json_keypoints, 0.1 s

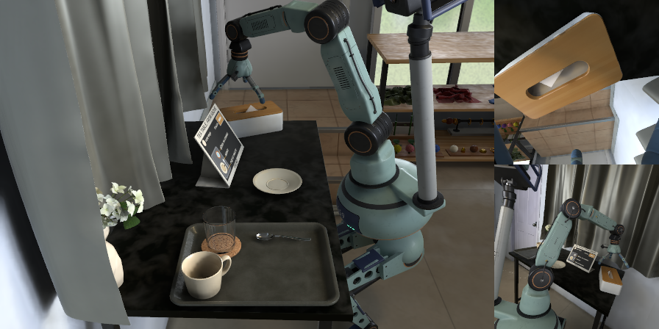R 280 -404 143, -1 -12 -99, 48 -87 11, 142, tips 0 -108 127, 94 54 130, -95 55 129. Base. Camera 781 1095 725, -29 -83 -49, -94 34 -3
{"arm": {"points": [281.0, -389.0, 261.6, 241.1, -333.3, 134.0, 318.9, -474.5, 151.0], "thumb": [0.0, -108.3, 127.4], "index": [93.8, 54.0, 130.0], "middle": [-95.1, 54.8, 129.3]}, "base": [0.0, 0.0, 0.000]}

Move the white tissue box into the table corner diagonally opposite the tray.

{"arm": {"points": [281.0, -389.0, 257.6, 241.1, -333.3, 130.0, 318.9, -474.5, 147.0], "thumb": [0.0, -104.3, 130.4], "index": [89.8, 52.0, 132.0], "middle": [-92.1, 52.8, 131.3]}, "base": [-0.1, 0.2, 0.000]}
